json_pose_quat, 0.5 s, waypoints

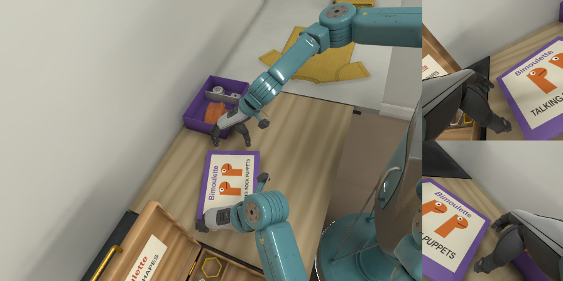R 574 44 828, -5 12 -99, 94 34 -1, 84, tips 15 -3 124, 21 96 125, 4 97 125. L 469 291 829, 5 -12 -99, -89 -45 1, 84, tips 15 3 124, 21 -96 126, 4 -96 125. Base. Camera 266 492 1544, 41 -47 -78, -86 -49 -16
{"right": {"position": [0.574, 0.044, 0.828], "rotation": [0.058, -0.573, -0.817, -0.035], "gripper": 0.084, "thumb": [0.015, -0.003, 0.124], "index": [0.021, 0.096, 0.125], "middle": [0.004, 0.097, 0.125]}, "left": {"position": [0.469, 0.291, 0.829], "rotation": [0.039, 0.849, -0.524, 0.054], "gripper": 0.084, "thumb": [0.015, 0.003, 0.124], "index": [0.021, -0.096, 0.126], "middle": [0.004, -0.096, 0.125]}, "base": [0.000, 0.000, 0.000]}

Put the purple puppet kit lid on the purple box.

{"right": {"position": [0.570, 0.051, 0.798], "rotation": [0.060, -0.576, -0.814, -0.038]}, "left": {"position": [0.471, 0.283, 0.797], "rotation": [0.040, 0.849, -0.524, 0.054], "middle": [0.004, -0.097, 0.125]}}
